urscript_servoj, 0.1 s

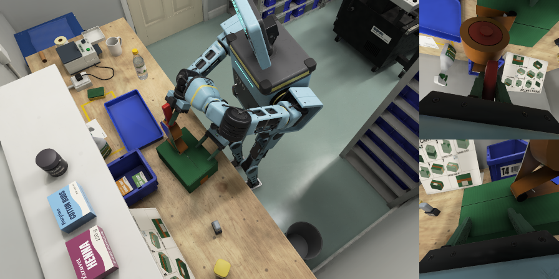R joints 80 -7 -103 107 8 -98 99, 380 150 118, 86 23 -46, 26 -97 0, 80. L joints 126 10 -102 100 76 -94 -80, 485 33 309, 62 26 -74, -26 96 12, 22. Torso joints 514. Base. Camera 599 754 1398, -19 -45 -87, -91 42 -2
servoj([1.3928, -0.1223, -1.7926, 1.8633, 0.1381, -1.7181, 1.7321]) # right
rq_move(69) # right
servoj([2.2000, 0.1761, -1.7782, 1.7522, 1.3295, -1.6357, -1.3992]) # left
rq_move(204) # left
set_torso([0.514])
set_base([0.000, 0.000, 0.0000])

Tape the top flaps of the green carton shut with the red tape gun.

servoj([1.3850, -0.1160, -1.7928, 1.8475, 0.1646, -1.6926, 1.7256]) # right
servoj([2.2190, 0.3039, -1.7880, 1.8883, 1.3163, -1.6163, -1.3744]) # left
rq_move(255) # left
set_torso([0.512])
set_base([0.000, 0.000, -0.0003])
